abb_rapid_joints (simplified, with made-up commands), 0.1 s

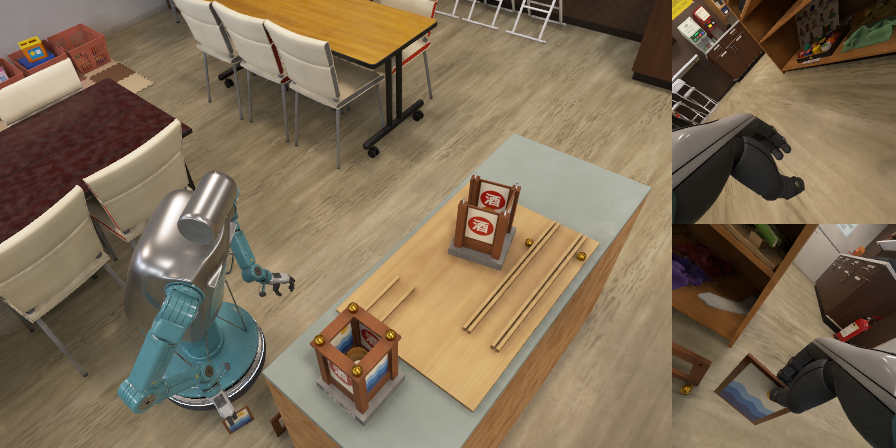R joints -11 37 -47 101 -45 -71 131, 211 -303 300, 0 0 -100, 64 -76 1, 0, tips 16 38 124, 21 53 125, 4 53 125. L joints 0 33 -46 89 -47 -57 121, 286 295 258, 3 1 -100, -81 -59 -3, 39, tips 15 -20 125, 21 -74 126, 4 -74 126. Torso joints 13. Base. Camera 858 -989 2101, -16 67 -73, 99 13 -10
T_ROB_R: MoveAbsJ [-10.5,37.4,-46.6,100.9,-45.4,-70.6,131.1], v10, fine, tool0;
T_ROB_R: g_MoveTo 0.0;
T_ROB_R: Set_thumb [15.9,37.8,123.9];
T_ROB_R: Set_index [21.1,52.6,125.5];
T_ROB_R: Set_middle [4.4,53.0,124.9];
T_ROB_L: MoveAbsJ [0.0,33.5,-45.9,88.7,-47.4,-57.3,121.0], v10, fine, tool0;
T_ROB_L: g_MoveTo 39.2;
T_ROB_L: Set_thumb [14.7,-19.7,124.8];
T_ROB_L: Set_index [21.3,-73.7,125.9];
T_ROB_L: Set_middle [3.7,-74.1,125.8];
Set_torso [12.8];
Set_base [0.0,0.0,0.0];

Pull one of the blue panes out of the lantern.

T_ROB_R: MoveAbsJ [-10.6,37.5,-46.6,100.9,-45.5,-70.5,131.1], v150, fine, tool0;
T_ROB_R: Set_thumb [17.8,52.3,118.9];
T_ROB_R: Set_index [20.1,42.1,121.2];
T_ROB_R: Set_middle [4.7,48.6,122.0];
T_ROB_L: MoveAbsJ [0.0,33.4,-45.9,88.6,-47.5,-57.4,121.0], v200, fine, tool0;
T_ROB_L: g_MoveTo 39.4;
T_ROB_L: Set_thumb [14.8,-19.7,124.8];
T_ROB_L: Set_index [21.2,-73.8,125.9];
T_ROB_L: Set_middle [4.1,-73.8,125.8];
Set_base [0.0,0.0,4.1];
